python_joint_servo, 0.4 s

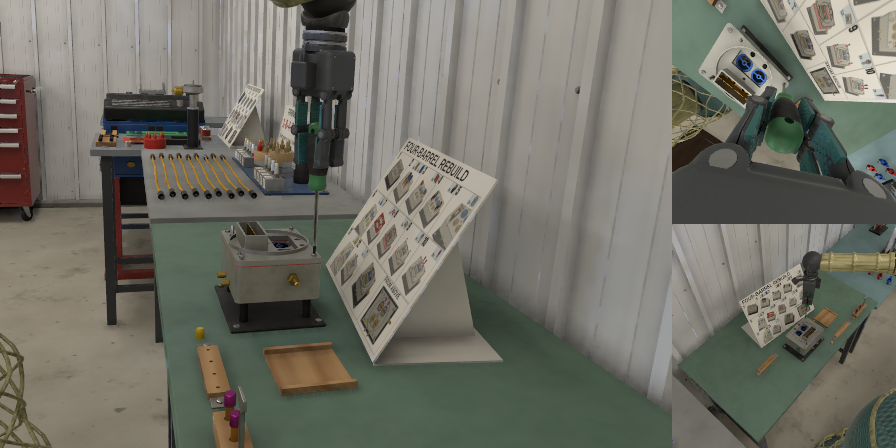R joints 117 18 73 87 -64 -85 4, 769 60 270, 0 0 -100, 86 -51 0, 31. Torso joints 587. Base. Camera 1010 -857 413, -21 94 -26, 97 24 6
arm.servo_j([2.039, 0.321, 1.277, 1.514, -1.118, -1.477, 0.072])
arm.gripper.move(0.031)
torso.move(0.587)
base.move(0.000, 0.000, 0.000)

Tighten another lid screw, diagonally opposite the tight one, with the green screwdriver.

arm.servo_j([2.109, 0.291, 1.170, 1.511, -1.031, -1.408, 0.904])
arm.gripper.move(0.000)
